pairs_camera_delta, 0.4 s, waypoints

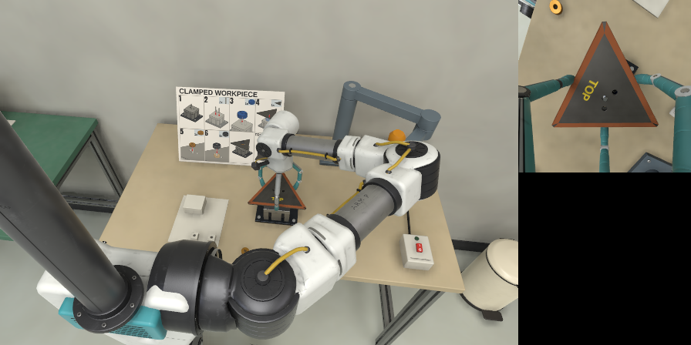R 66 70 1139, 1 66 75, 13 -74 66, 109, tips 0 -61 199, 54 30 200, -52 30 199. Base. Camera 1016, -1 -66 -75

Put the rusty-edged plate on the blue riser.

position x=+0 y=+8 z=+9 rotation rx=+0.1 ry=+0.0 rz=+0.0 grip=-15 thumb thumb_x=+0 thumb_y=+10 thumb_z=+0 index index_x=-12 index_y=-8 index_z=+0 middle middle_x=+12 middle_y=-7 middle_z=+0 | base forward=+0 left=+0 turn_left=+0.0
